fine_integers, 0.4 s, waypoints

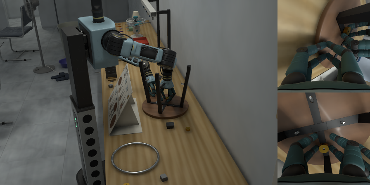R 424 -75 42, -8 -6 -100, -58 82 0, 28, tips 19 -22 131, 19 22 131, -19 22 131, -19 -22 131. L 395 31 28, 2 -67 -74, 3 -74 67, 0, tips 18 11 131, 19 0 125, -19 0 126, -19 12 131. Base. Camera -382 -1700 1025, 32 83 -46, 92 -38 -5
42386,-7510,4191,9231,-29064,439,2752,1882,-2164,13106,1857,2207,13058,-1857,2171,13086,-1857,-2179,13089,39497,3082,2760,24018,416,154,0,1822,1147,13095,1857,-31,12520,-1857,40,12588,-1857,1240,13075,0,0,0

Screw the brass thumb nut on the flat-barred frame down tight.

43548,-8230,4091,18944,-24066,890,1742,1882,-1263,13106,1857,1404,13057,-1857,1283,13092,-1857,-1277,13089,39466,3046,2207,24045,461,116,0,1822,856,12971,1857,-725,12822,-1857,-506,12907,-1857,836,12942,-11,-10,-2
